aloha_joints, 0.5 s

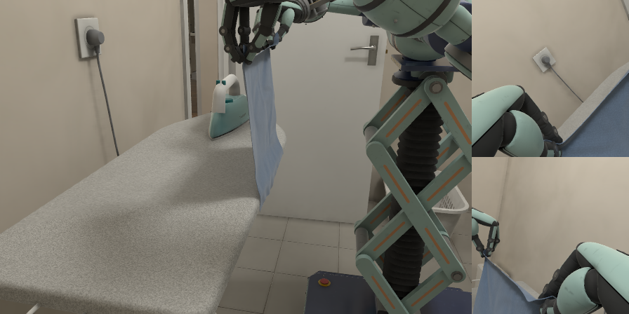R joints 98 -12 -90 91 30 -46 101, 419 376 1143, 8 66 -75, 71 49 50, 0, tips 15 40 125, 22 50 126, 5 48 126, -12 47 122. L joints -33 78 68 80 106 -81 -37, 418 645 1143, 24 -10 -97, -91 32 -26, 0, tips 16 -40 125, 22 -51 126, 3 -46 125, -12 -47 122. Torso joints 404. Camera 265 1332 1214, 22 -91 -34, -97 -24 0
[-0.568, 1.365, 1.180, 1.397, 1.857, -1.406, -0.645, 0.00, 0.016, -0.040, 0.125, 0.022, -0.051, 0.126, 0.003, -0.046, 0.125, -0.012, -0.047, 0.122, 1.710, -0.217, -1.567, 1.584, 0.523, -0.799, 1.765, 0.00, 0.015, 0.040, 0.125, 0.022, 0.050, 0.126, 0.005, 0.048, 0.126, -0.012, 0.047, 0.122, 0.404]

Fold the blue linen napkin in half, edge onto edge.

[-0.682, 1.550, 0.871, 1.233, 2.116, -1.049, -0.816, 0.01, 0.016, -0.054, 0.119, 0.021, -0.041, 0.122, 0.004, -0.043, 0.123, -0.012, -0.047, 0.122, 1.553, -0.215, -1.610, 1.325, 0.493, -0.561, 1.606, 0.01, 0.016, 0.055, 0.120, 0.020, 0.042, 0.122, 0.005, 0.043, 0.124, -0.012, 0.047, 0.122, 0.407]
